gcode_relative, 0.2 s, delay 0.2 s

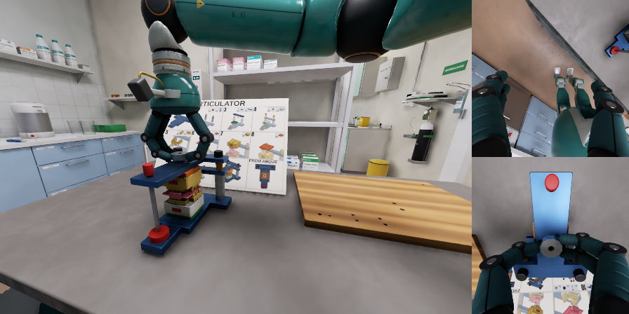R 502 -60 126, 0 0 -100, 61 80 0, 23, tips 0 -21 130, 12 19 131, -12 19 131. L 398 227 232, 0 0 -100, 0 -100 0, 126, tips 0 75 145, 12 -74 147, -12 -74 147. Base. Head -24 14. Camera 193 -38 208, 88 -39 -25, -41 -91 0

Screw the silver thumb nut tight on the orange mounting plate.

T1 G91 G1 X0.3 Y-0.3 Z-0.2 A0.0 B0.0 C-22.4 S7.4
T1 M100 (thumb) 0.0 3.1 -1.2
T1 M100 (index) 0.0 -2.7 -0.7
T1 M100 (middle) 0.0 -3.4 -0.9
